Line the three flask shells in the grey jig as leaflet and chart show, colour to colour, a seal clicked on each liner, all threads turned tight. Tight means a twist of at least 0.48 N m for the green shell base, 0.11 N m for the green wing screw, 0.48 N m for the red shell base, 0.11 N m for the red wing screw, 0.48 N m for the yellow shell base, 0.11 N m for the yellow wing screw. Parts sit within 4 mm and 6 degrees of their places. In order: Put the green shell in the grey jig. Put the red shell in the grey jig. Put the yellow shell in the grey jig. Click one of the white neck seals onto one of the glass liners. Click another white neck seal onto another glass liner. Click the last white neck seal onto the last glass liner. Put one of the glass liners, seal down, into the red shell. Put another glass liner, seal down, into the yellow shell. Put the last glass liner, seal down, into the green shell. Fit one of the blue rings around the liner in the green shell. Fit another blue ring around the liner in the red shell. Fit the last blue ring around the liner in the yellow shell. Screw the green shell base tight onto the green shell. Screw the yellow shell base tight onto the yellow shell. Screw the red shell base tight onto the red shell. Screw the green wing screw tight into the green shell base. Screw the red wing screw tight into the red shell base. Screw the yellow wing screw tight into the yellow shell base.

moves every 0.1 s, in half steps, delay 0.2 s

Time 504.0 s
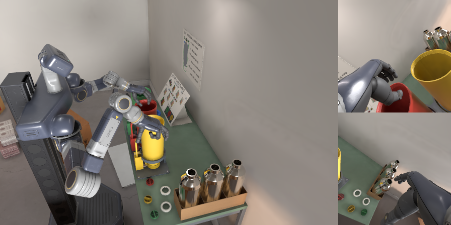C535 R486665441500600499596501526096t515488623i524605624m506606625r490540566l478539560e430663377 L466687546537593499407537503033t515477624i521429625m504429625r487428622l473427609e399685609

hold
hold
hold
hold
hold
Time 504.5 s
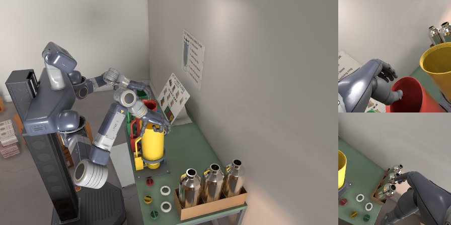C535 R487665448500600500596500528096t515488623i524605624m506606625r490540566l478539560e434663388 L465687552537593501407537502033t515477624i521429625m504429625r487428622l473427609e397685619

hold
hold
hold
R504526502500498500500t500505501i500492501m500494500e486500492
R510556508t500512501m500488500e481512488
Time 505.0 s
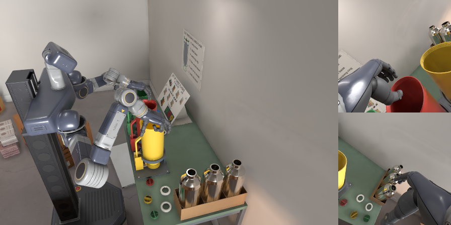C535 R487665449500600500596500528096t515488623i524605624m506606625r490540566l478539560e434663388 L466687553537593501407537501033t515477624i521429625m504429625r487428622l473427609e397685619

R513582513501496502500t500508501i500493501m500488500e493542492
R516602516501494502500t500506500i500495500m500495500e500562496
R517612518501494502500t500505501i500497500m500498500l501500499e496570498
R516612516500494500500t500518501i499491501m500493500r500501498l501500498e502584508
R515612517500494500500t500505500i500499500m500497500r500501500l500500499e500586512
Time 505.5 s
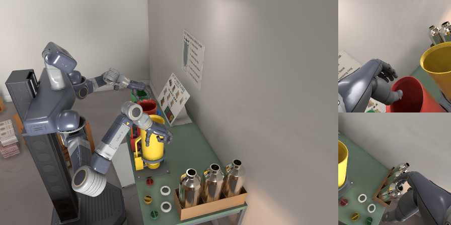C535 R491685452498600500595502532082t515498624i524595626m506595625r490540566l478539560e432671386 L466687553537593501407537501033t515477624i521429625m504429625r487428622l473427609e397685619

R513614518500496500500t500513500i500494501m500493500r500500498l500501498e493576511
R513612518500496500500t500491499i500503499m501503500r500500501l500500501e485570509
R510612517500494500500e485566514
R510612517e480566514
R510614517500496500500m500502500r500500501e482560517
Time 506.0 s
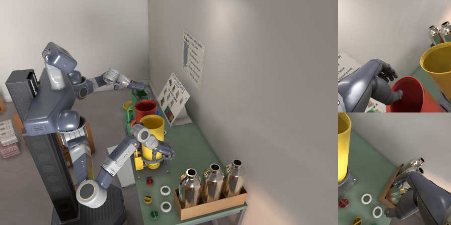C535 R496717457497600500593503537068t515507625i524591626m506590625r490540565l479539559e430692388 L466687553537593501407537501033t515477624i521429625m504429625r487428622l473427609e397685619

R509614518502496499500e479560519
R507614516501496497500e476558522
R505612513e477556523
R505612513500498496500e476552526
R504614511500498496500e476550526
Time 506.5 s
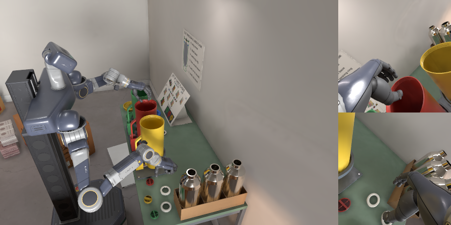C535 R499748461497600500591503540078t515500624i523593625m507593625r490540566l479539560e424709393 L466687553537593501407537501033t515477624i521429625m504429625r487428622l473427609e397685619

R502608508500498496500e478544525
R500586504
R498560501
R497532499
hold
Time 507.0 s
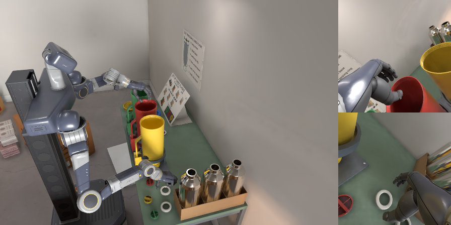C535 R500776464499600500591501542078t515500624i523593625m507593625r490540566l479539560e418721400 L466687553537593501407537501033t515477624i521429625m504429625r487428622l473427609e397685619

hold
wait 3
R498496501
hold
hold
hold
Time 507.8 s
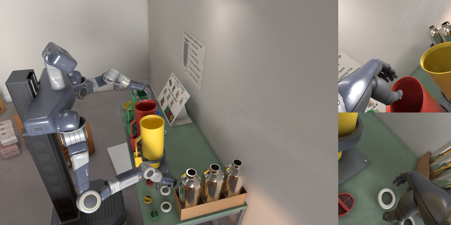C535 R500778464500600500591500542078t515500624i523593625m507593625r490540566l479539560e417723401 L465687553537593501407537501033t515477624i521429625m504429625r487428622l473427609e397685619

R498514501501498497500
R497530502
R497536502
R498530501
R498518501
hold
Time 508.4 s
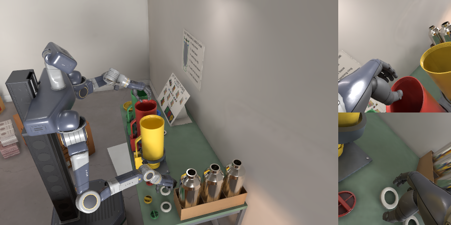C535 R500784464501600500591499543078t515500624i523593625m507593625r490540566l479539560e416725402 L465687553537593501407537501033t515477624i521429625m504429625r487428622l473427609e397685619

hold
Rt500505500i500495500m500496500
Rt500512500i500487500m500488500
Rt500512500m500488500
Rt500512500i500488500m500488500
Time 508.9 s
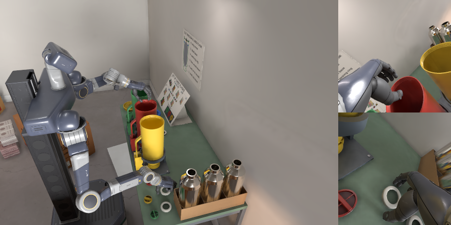C535 R500786464501600500590499543073t515503624i523591625m507591625r490540566l479539560e416726403 L465687553537593501407537501033t515477624i521429625m504429625r487428622l473427609e397685619

Rt500504500i500498500m500498499
Rt501521497i499491499m500491498r500500498l500501498
Rt503538490i499483497m499484495r500500497l501500497
Rt504544486i498478496m499479494l501500497
Rr500500497l501500497
